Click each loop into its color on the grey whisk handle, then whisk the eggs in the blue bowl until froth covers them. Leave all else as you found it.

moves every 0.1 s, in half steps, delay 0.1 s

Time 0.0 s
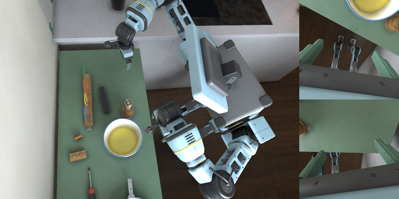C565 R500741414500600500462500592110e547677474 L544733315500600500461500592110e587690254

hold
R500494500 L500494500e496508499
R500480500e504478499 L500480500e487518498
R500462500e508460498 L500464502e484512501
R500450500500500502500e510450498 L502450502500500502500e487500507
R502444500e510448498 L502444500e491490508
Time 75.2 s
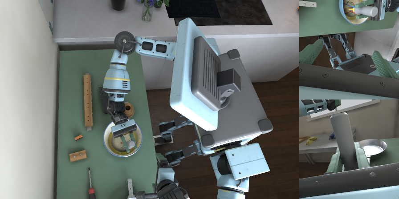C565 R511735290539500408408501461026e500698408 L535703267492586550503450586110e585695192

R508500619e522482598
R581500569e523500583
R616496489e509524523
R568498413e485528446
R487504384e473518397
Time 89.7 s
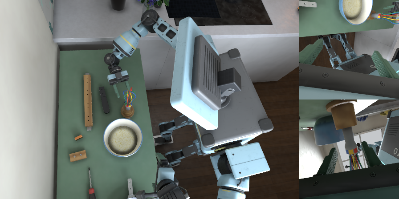C565 R503763371537517409593499537054e535713461 L536703267492586550503450586110e586694192

hold
hold
hold
hold
hold
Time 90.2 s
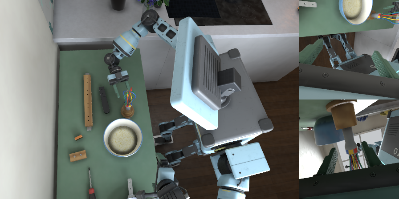C565 R503763370537517409593499537054e535713461 L536703268492586550503450586110e586694192

hold
hold
hold
hold
hold
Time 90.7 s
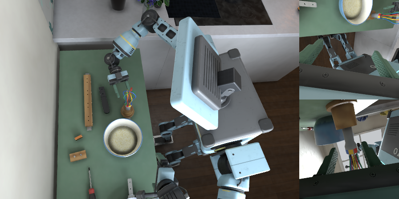C565 R503763370537517409593499537054e535713461 L536703268492586550503450586110e586694192

hold
hold
hold
hold
hold
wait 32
done
